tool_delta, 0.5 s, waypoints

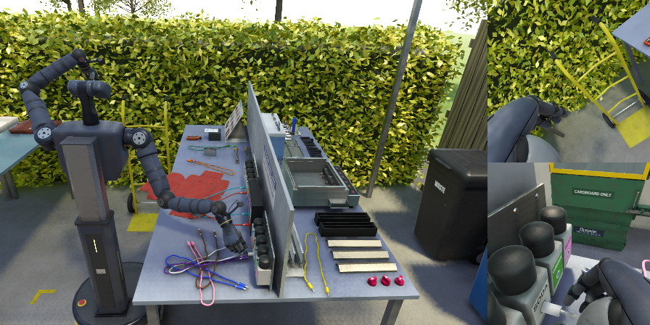R 47 995 1104, 57 82 3, 5 0 -100, 10, tips 15 28 124, 15 65 126, 6 42 72, -10 41 63, -22 40 58. L -887 491 1928, 0 100 0, 6 0 -100, 96, tips 15 12 123, 21 -106 124, 4 -106 125, -13 -107 122, -28 -104 102. Base. Camera 1081, 2 45 89, 100 -4 0

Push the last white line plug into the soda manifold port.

R460423501520504473499t500500500i500499500m500501502r500500504l501499502 L500500500 B500500500
